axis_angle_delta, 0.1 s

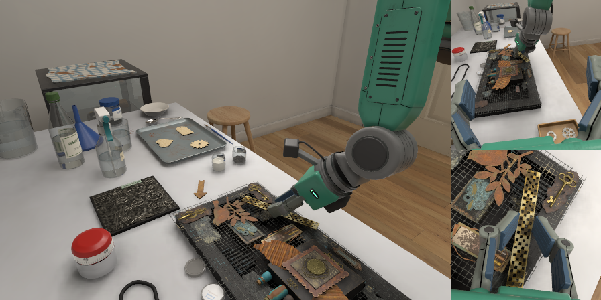R 482 -316 48, 26 -62 -74, -92 -38 0, 19. L 488 82 219, -11 -99 -10, -99 10 14, 116. Camera 806 16 409, -47 -75 -47, -84 54 -2

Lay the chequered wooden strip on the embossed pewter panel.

right position: 2.6 -2.6 2.7; rotation: 0.00 -0.08 1.00 5.5; gripper: 1.7
left position: -0.1 0.0 0.1; rotation: 0.17 -0.99 0.02 0.1
